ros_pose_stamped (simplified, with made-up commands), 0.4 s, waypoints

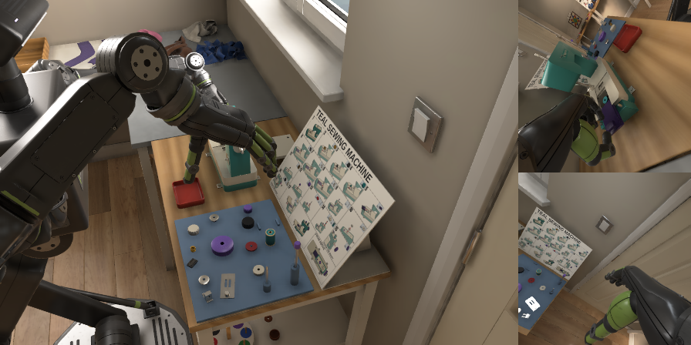R 360 -334 511, 0 0 -100, 100 0 0, 96, tips 15 -12 123, 21 106 124, 4 106 125, -13 107 122, -28 104 102. L 502 445 71, 34 -1 -94, -4 100 -3, 12, tips 18 -28 107, 18 -67 107, 6 -43 74, -10 -40 66, -21 -39 60. Base. Camera 260 -835 930, 22 73 -64, 96 -30 -1
right_pose: {position: {x: 0.3601, y: -0.3343, z: 0.5107}, orientation: {x: -0.708, y: -0.707, z: 0.000, w: 0.001}}
right_gripper: {position: 0.0960}
right_thumb: {thumb_x: 0.0149, thumb_y: -0.0119, thumb_z: 0.1231}
right_index: {index_x: 0.0211, index_y: 0.1056, index_z: 0.1242}
right_middle: {middle_x: 0.0039, middle_y: 0.1062, middle_z: 0.1253}
right_ring: {ring_x: -0.0126, ring_y: 0.1067, ring_z: 0.1216}
right_little: {little_x: -0.0282, little_y: 0.1043, little_z: 0.1022}
left_pose: {position: {x: 0.5018, y: 0.4446, z: 0.0707}, orientation: {x: -0.024, y: 0.985, z: -0.011, w: 0.171}}
left_gripper: {position: 0.0123}
left_thumb: {thumb_x: 0.0176, thumb_y: -0.0277, thumb_z: 0.1066}
left_index: {index_x: 0.0176, index_y: -0.0665, index_z: 0.1075}
left_middle: {middle_x: 0.0062, middle_y: -0.0435, middle_z: 0.0744}
left_ring: {ring_x: -0.0098, ring_y: -0.0401, ring_z: 0.0659}
left_little: {little_x: -0.0215, little_y: -0.0391, little_z: 0.0598}
base: {forward: 0.0000, left: 0.0000, turn_left: 0.000}

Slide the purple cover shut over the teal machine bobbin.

right_pose: {position: {x: 0.3602, y: -0.3343, z: 0.5107}, orientation: {x: -0.708, y: -0.707, z: 0.000, w: 0.001}}
left_pose: {position: {x: 0.5022, y: 0.4443, z: 0.0552}, orientation: {x: -0.025, y: 0.985, z: -0.016, w: 0.170}}
left_thumb: {thumb_x: 0.0179, thumb_y: -0.0278, thumb_z: 0.1064}
left_index: {index_x: 0.0175, index_y: -0.0667, index_z: 0.1075}
left_middle: {middle_x: 0.0061, middle_y: -0.0435, middle_z: 0.0741}
left_ring: {ring_x: -0.0099, ring_y: -0.0395, ring_z: 0.0661}
left_little: {little_x: -0.0210, little_y: -0.0391, little_z: 0.0602}
base: {forward: -0.0001, left: 0.0002, turn_left: 0.000}
